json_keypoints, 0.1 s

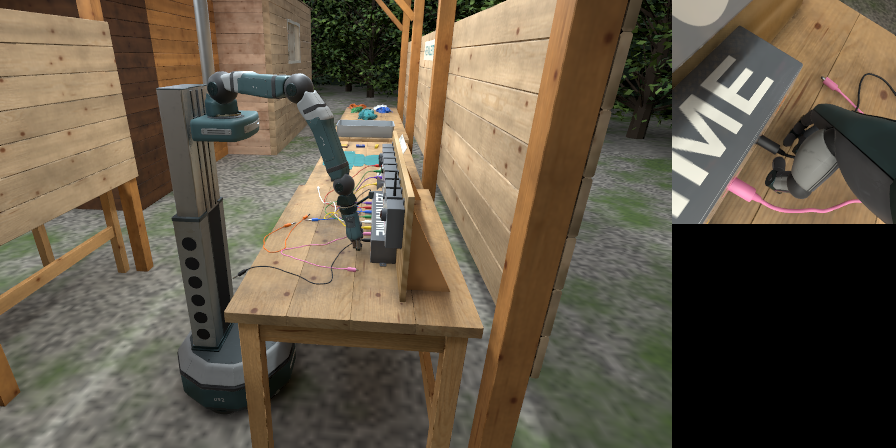R 601 -192 868, 26 53 -81, -1 -84 -55, 10, tips 18 29 106, 18 65 108, 7 43 74. Base. Camera 621 -1512 1509, -8 92 -39, 100 9 1
{"arm": {"points": [570.2, -255.2, 965.8, 601.3, -179.5, 876.7, 600.9, -204.8, 860.2], "thumb": [18.1, 28.8, 106.5], "index": [17.5, 64.8, 107.6], "middle": [6.5, 43.3, 73.9]}, "base": [0.0, 0.0, 0.000]}

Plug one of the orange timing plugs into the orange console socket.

{"arm": {"points": [565.4, -256.3, 968.8, 596.8, -180.9, 879.7, 596.2, -205.8, 863.4], "thumb": [17.9, 29.2, 106.5], "index": [17.0, 65.3, 107.5], "middle": [6.5, 43.3, 74.1]}}
